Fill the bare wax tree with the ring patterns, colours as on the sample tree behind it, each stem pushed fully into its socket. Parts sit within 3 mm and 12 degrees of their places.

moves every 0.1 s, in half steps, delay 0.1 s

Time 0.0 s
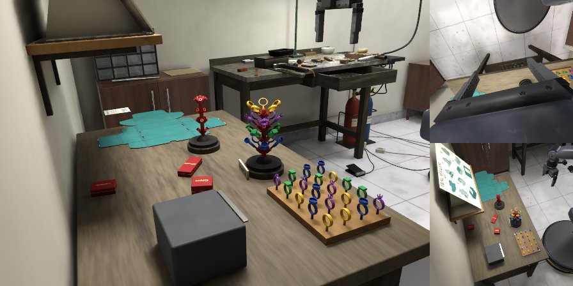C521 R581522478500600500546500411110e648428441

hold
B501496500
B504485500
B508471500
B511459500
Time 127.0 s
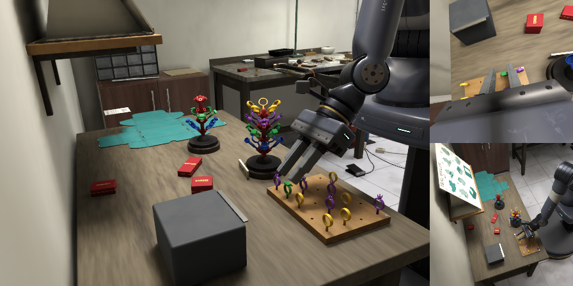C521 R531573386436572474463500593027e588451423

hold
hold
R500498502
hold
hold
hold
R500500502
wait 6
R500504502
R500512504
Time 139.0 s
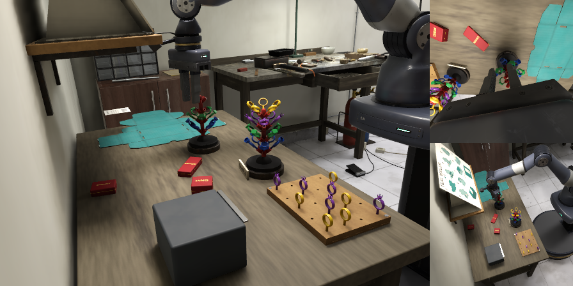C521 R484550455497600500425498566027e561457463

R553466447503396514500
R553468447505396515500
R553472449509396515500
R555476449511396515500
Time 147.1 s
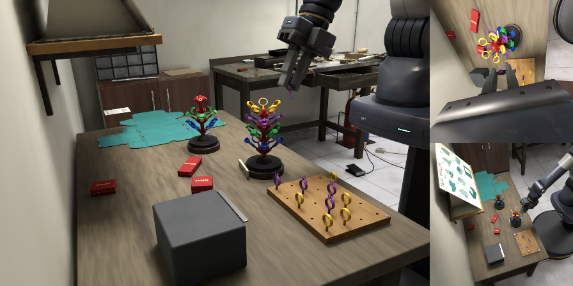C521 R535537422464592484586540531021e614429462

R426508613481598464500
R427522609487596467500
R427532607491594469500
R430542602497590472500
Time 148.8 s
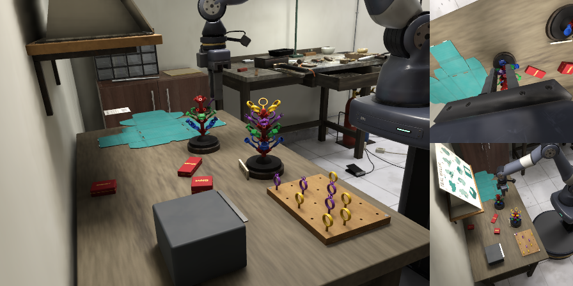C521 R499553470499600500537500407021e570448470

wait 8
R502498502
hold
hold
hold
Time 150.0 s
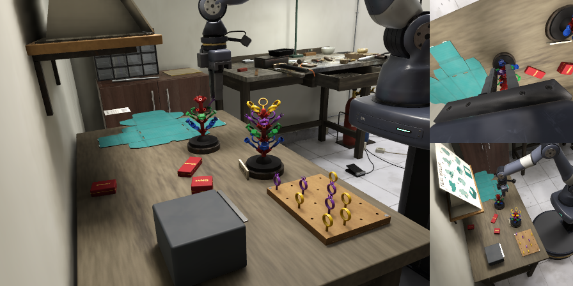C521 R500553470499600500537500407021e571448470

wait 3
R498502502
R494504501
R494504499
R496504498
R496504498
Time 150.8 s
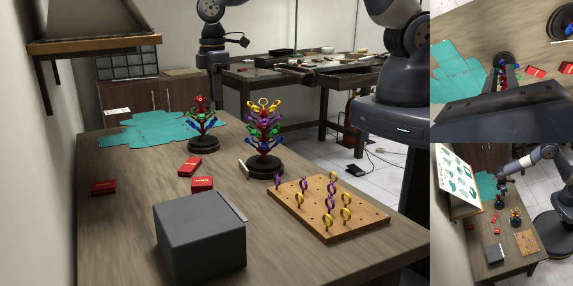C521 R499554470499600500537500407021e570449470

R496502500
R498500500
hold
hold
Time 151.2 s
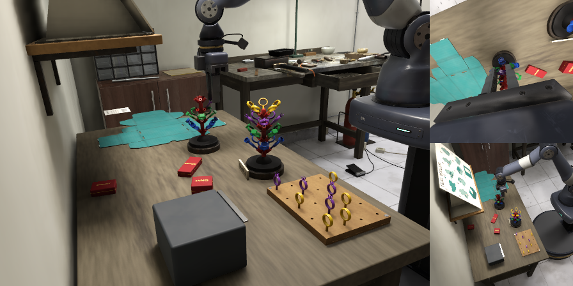C521 R498555469499600500537500407021e569449470

R500502500
R496506498
R494508497
R496506498
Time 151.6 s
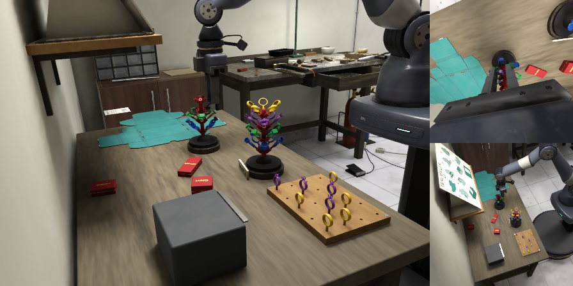C521 R497556469499600500537500407021e568450470

R498502500
hold
R500500500
hold
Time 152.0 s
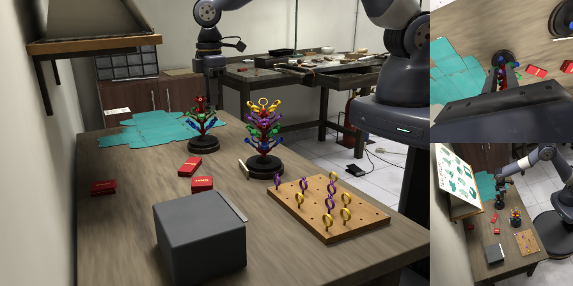C521 R496557469499600500537500407021e567451469

hold
R500500500500500500506
hold
hold
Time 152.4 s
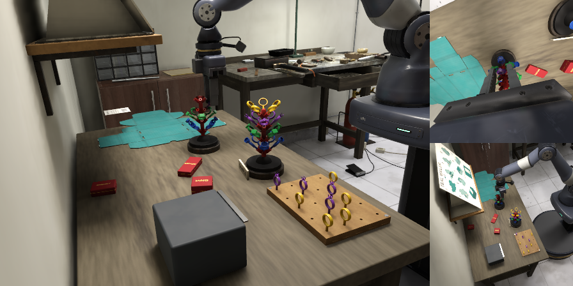C521 R496557469499600500537500407027e567451469

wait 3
R508482503
R516466504498498502500
R522456498498492502500
R527452487500480504500
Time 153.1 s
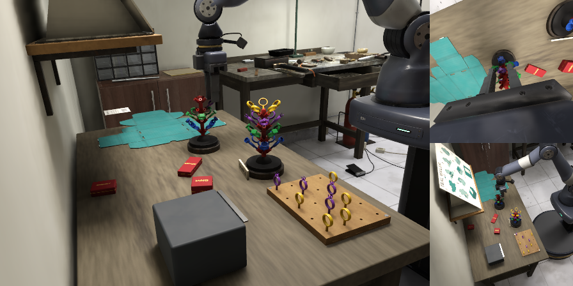C521 R497553469499600499538500407027e569449470

R536452461501454510500
R547458436500430516500
R555462415504412522500
R560466403508404525500
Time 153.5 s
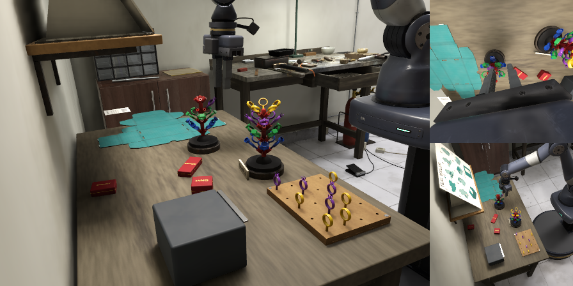C521 R505544461492600498565503424027e581440467

R560470399511402527500
R560476397515400528500
R561486393521400530500
R559494395523404530500
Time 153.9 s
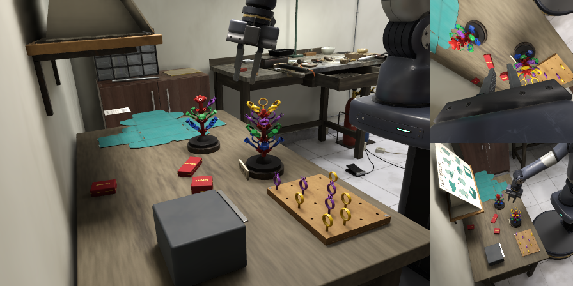C521 R518537439475597494596524489027e599432462

R561506395527404531500
R558516399531406533500
R556528401533410533500
R551538409533418533500
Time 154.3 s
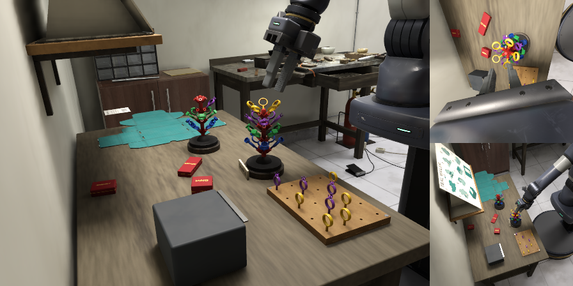C521 R531538417458590489569540560027e609430458

R544544424531432529500
R536544439528444525500
R529546451524450522500
R526548456522454522500
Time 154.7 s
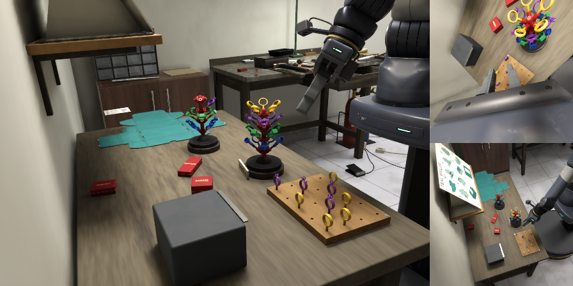C521 R541547399446583484519531593027e608432448

R526552456522456522500
R524556456524456522500
R522560460522460522500
R521560466520464520500
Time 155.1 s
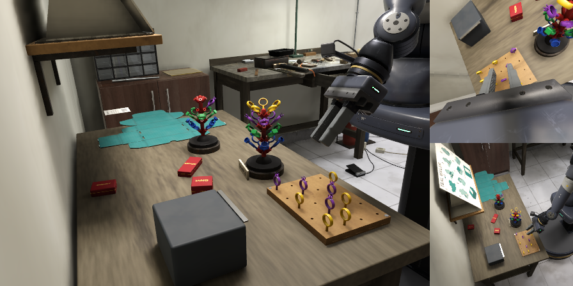C521 R547559390439576478482513597027e604438433

R516554476513476515500
R507540489505488509500
R500524498
R500510502500498500500
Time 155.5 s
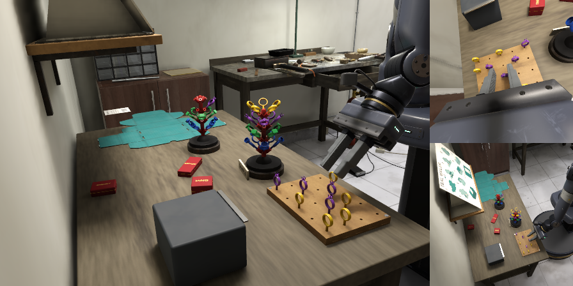C521 R551571384435572474463500593027e600447420

R500504502
hold
hold
hold
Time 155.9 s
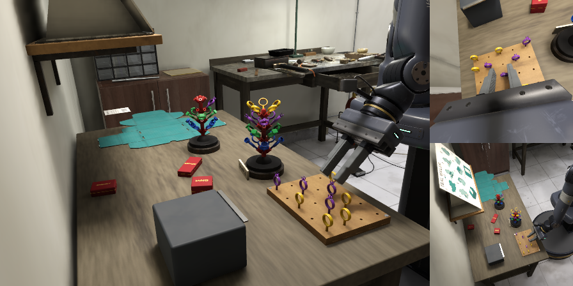C521 R551573384436572474462500593027e599449418

hold
hold
R498498504
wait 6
R502506502
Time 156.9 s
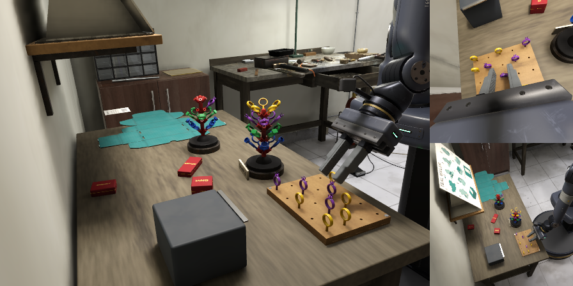C521 R550573384436572474462500593027e599449419

R504514502
R502520502
R500522500
R500520502
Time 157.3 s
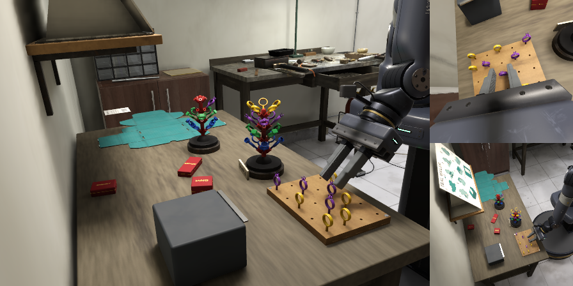C521 R551576384436572474463500593027e598451417

R502516502
R500510502
R500504502
hold
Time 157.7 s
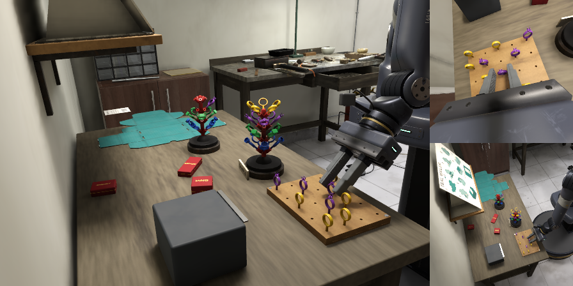C521 R551579384436572474463500593027e596454414

hold
R500500502500500500493
hold
hold
hold
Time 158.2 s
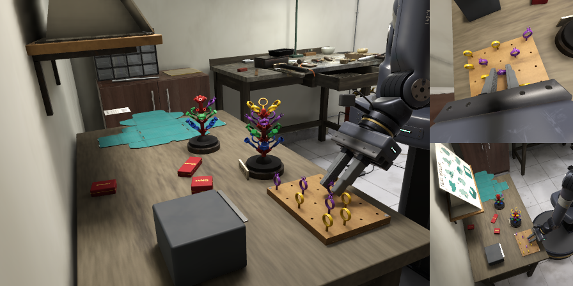C521 R551579384436572474463500593021e596454413

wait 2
R502480502
R500458502
R497436506496506498500
R495426512491514493500
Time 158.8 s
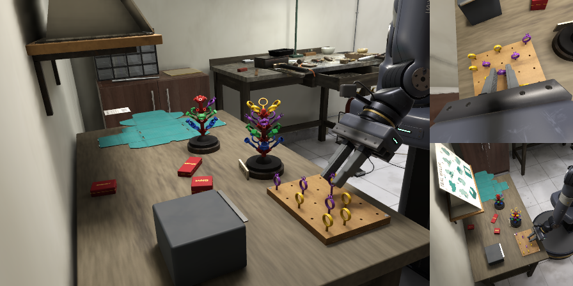C521 R551574384436572474463500593021e598451417

R483420526477534484500
R474424540464554474500
R469432545459564470500
R469442545459566470500
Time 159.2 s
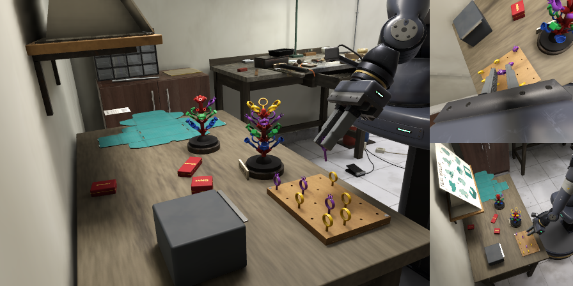C521 R546557390439576478494522597021e604439433

R469450545459566472500
R471458545460566474500
R469460551461574472500
R464460555459580470500
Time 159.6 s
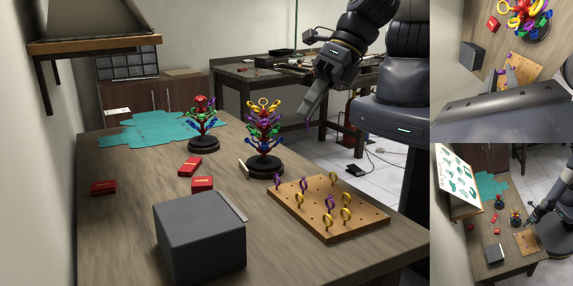C521 R540547400446583483546546576021e607433447

R462462559457586470500
R462468559459588470500
R460476558461590470500
R458482560463594470500
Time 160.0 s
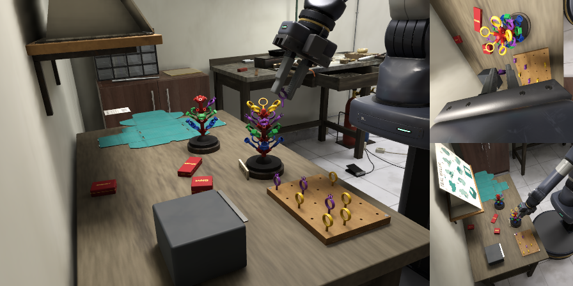C521 R531539412457589488588545516021e608431455

R458488560465596472500
R458494560469596473500
R456500562473598473500
R456506562476598476500
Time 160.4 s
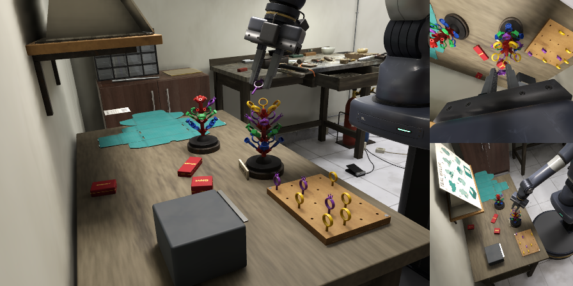C521 R521537425469595491579520442021e603431458

R456512560480598478500
R454516560482602478500
R454522560486600479500
R454526560488600479500
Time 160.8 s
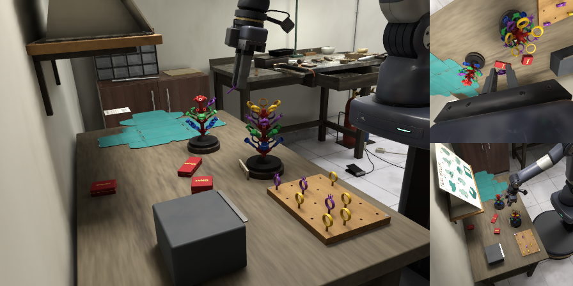C521 R511540438482598496520499402021e592435459

R454532560492602481500
R454534558496600483500
R461534552497586486500
R468532543499570490500
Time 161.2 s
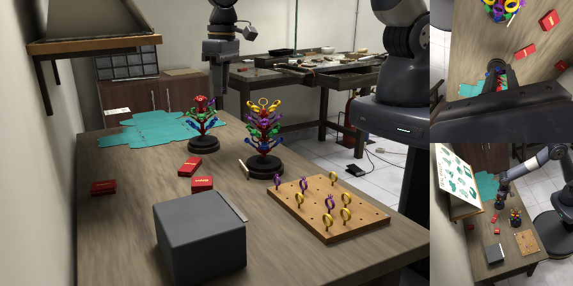C521 R501547450494600499448497415021e578443461

R477528532501550494500
R484520523502528496500
R493512513502512498500
R495508508
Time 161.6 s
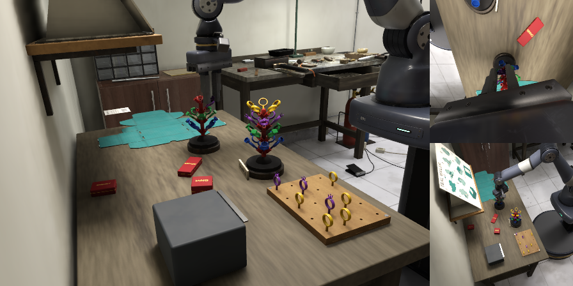C521 R496553456499600501423500436021e569449463

hold
hold
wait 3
R504498500
hold
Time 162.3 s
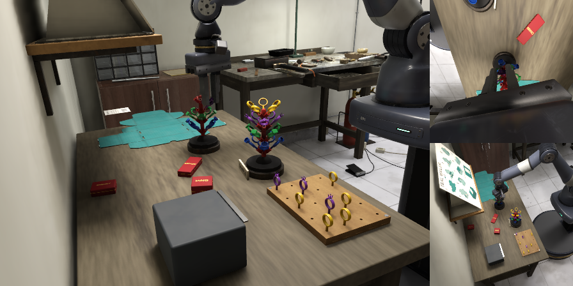C521 R496554457499600501423500436021e568450464

hold
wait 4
R500502502
R498504504
R497504506
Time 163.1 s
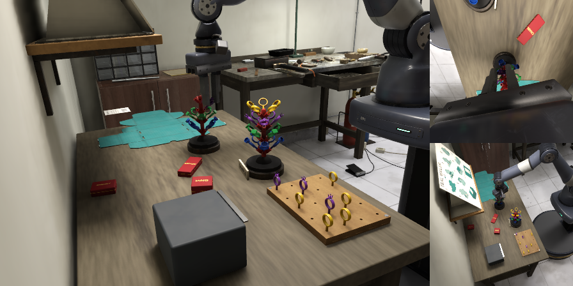C521 R496554457499600501423500436021e568450464

R499502506
R500502504
R498504504
hold
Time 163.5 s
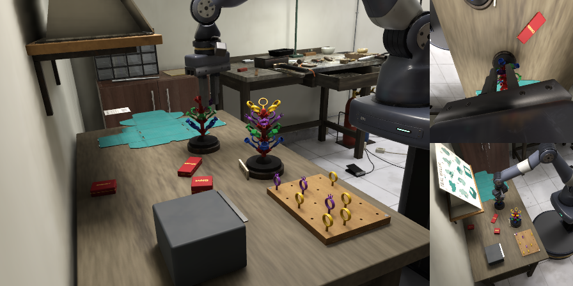C521 R495555458499600501423500436021e567451464

hold
hold
R500502504
R497504506
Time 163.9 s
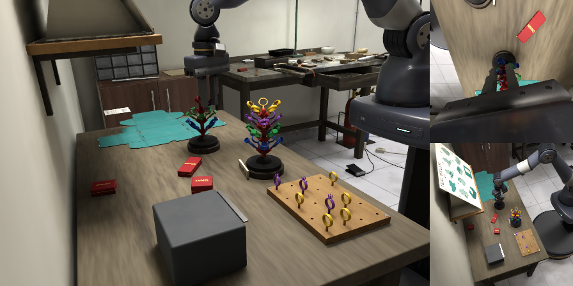C521 R495555458499600501423500436021e567451464

R497506506
R499506506
R499504506
hold
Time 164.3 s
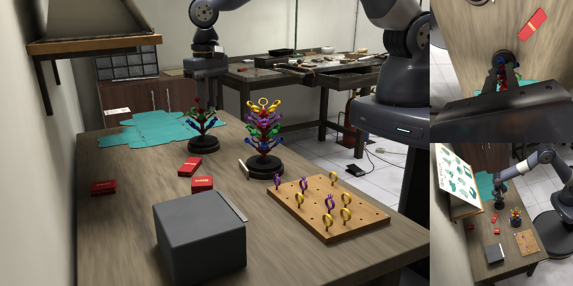C521 R494557459499600501423500436021e566452465

hold
hold
R500500500500500500506
hold
hold
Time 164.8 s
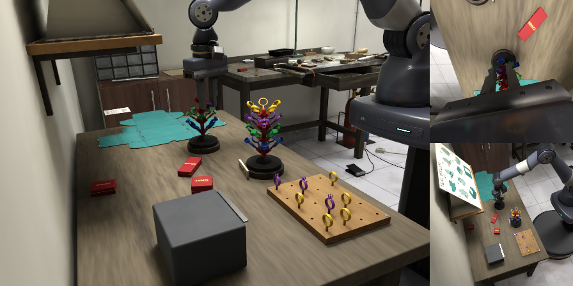C521 R494557459499600501423500436027e565453465

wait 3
R506482497
R511466491500498502500
R518456482500490502500
R523452470500474504500
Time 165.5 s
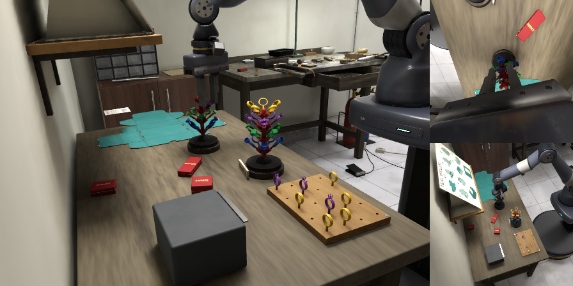C521 R494553458499600501423500436027e567451464

R529456455501446510500
R536460439502418516500
R541466432506402519500
R541470432510400519500
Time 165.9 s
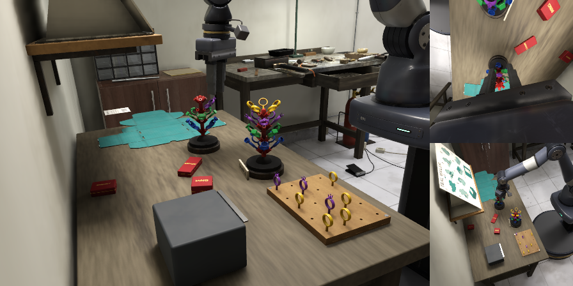C521 R500544449491600500453496412027e578443461

R541476432514398519500
R539480433516398522500
R537482435520400522500
R537486435524400520500
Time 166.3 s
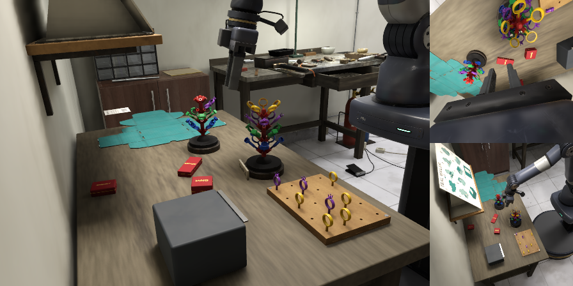C521 R509539434476597498528504404027e591436458

R537492435528400521500
R537496435532402523500
R536500439534404523500
R534506439538404524500
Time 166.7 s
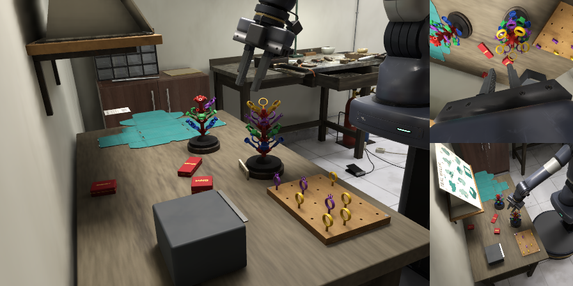C521 R517537420463593495582530451027e599433455

R534512443540404524500
R534518445542408524500
R533526449544408526500
R531534453546412527500
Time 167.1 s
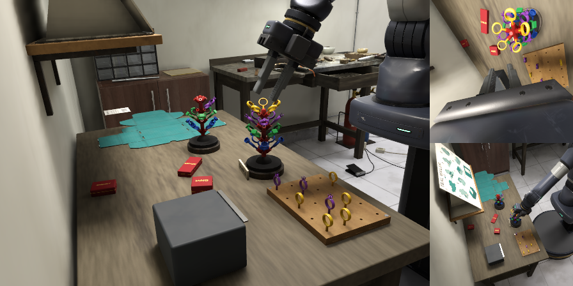C521 R524540407451587491583549527027e603433451

R530540457546416527500
R530546463546422527500
R527548469542428524500
R523548474538436522500
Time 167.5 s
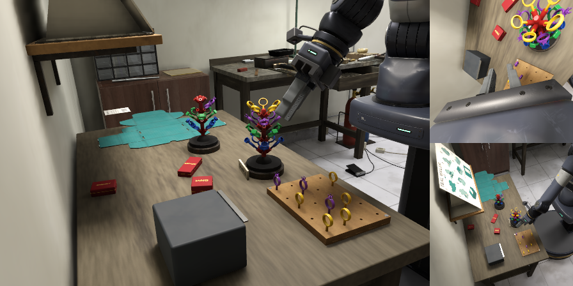C521 R531548397442580486536541584027e602435443

R520548480534442521500
R520552482534444521500
R518556482532448521500
R516558485528454519500
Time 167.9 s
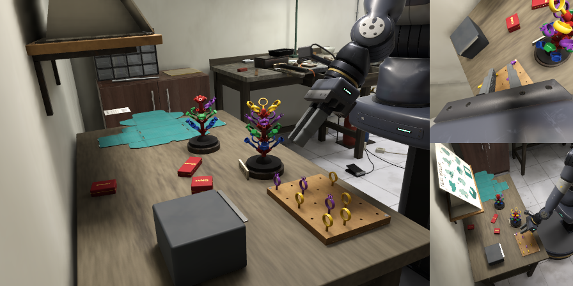C521 R536560392437575479488517598027e598440434

R511550491517468514500
R506538497507484507500
R502526500504492502500
R500512500
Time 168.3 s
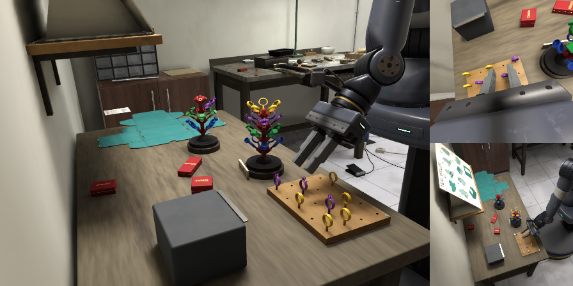C521 R539571390436572474464501593027e592448425

hold
hold
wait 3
R500500504
hold
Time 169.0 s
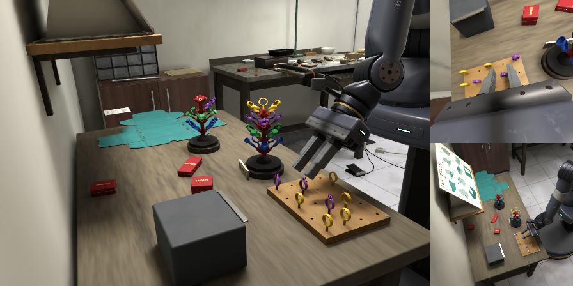C521 R539573389436572474462500593027e591449423

hold
R500498502
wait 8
R500506502
R500514500
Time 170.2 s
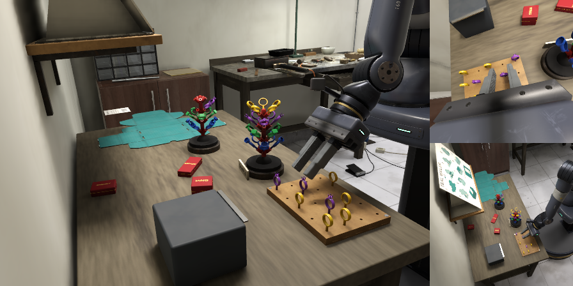C521 R539573390436572474462500593027e591449424

R500520500
R502522502
R502520502
R500516502
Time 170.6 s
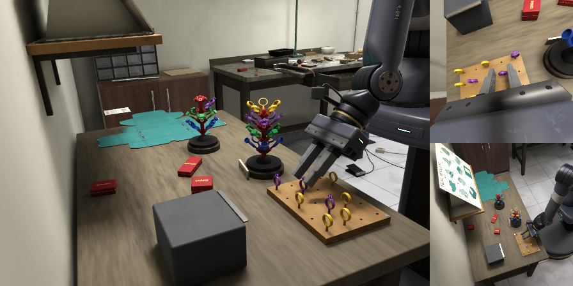C521 R539577390436572474462500593027e589452421

R500510500
R500506502
hold
hold
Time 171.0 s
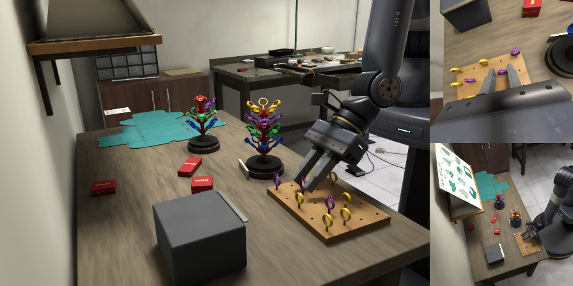C521 R539580390436572474462500593027e587454419

R500498502500500502493
hold
hold
hold
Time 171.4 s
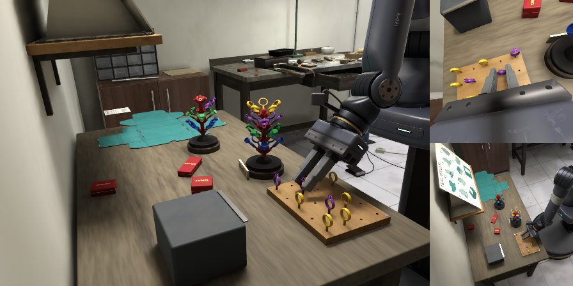C521 R539580390435572474462500593021e587455419

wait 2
R502480502
R502456502
R497426506498504498500
R491410511499510494500
